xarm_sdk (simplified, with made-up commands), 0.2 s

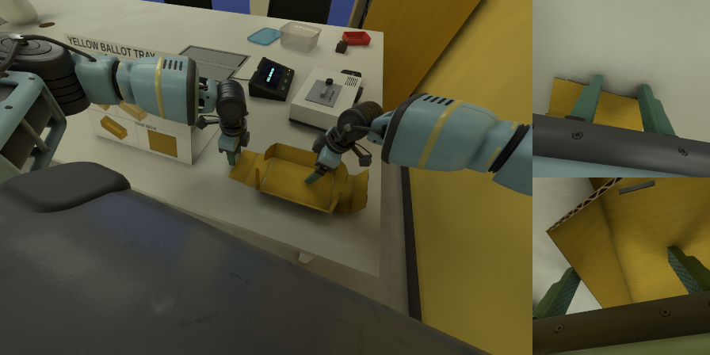R 566 22 768, 2 28 -96, -100 -6 -4, 107. L 502 273 765, -2 10 -99, 99 14 -1, 44. Camera 198 28 1228, 49 21 -85, 40 -92 0
right.set_servo_cartesian([565.7, 22.2, 767.7, -177.9, 16.2, -86.3])
right.set_gripper_position(825)
left.set_servo_cartesian([502.4, 272.8, 765.0, -179.7, -6.0, 98.2])
left.set_gripper_position(340)

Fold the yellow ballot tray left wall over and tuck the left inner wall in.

right.set_servo_cartesian([565.8, 21.2, 755.9, -176.2, 15.9, -85.9])
right.set_gripper_position(828)
left.set_servo_cartesian([505.2, 266.1, 768.9, -174.6, -5.6, 95.2])
left.set_gripper_position(341)
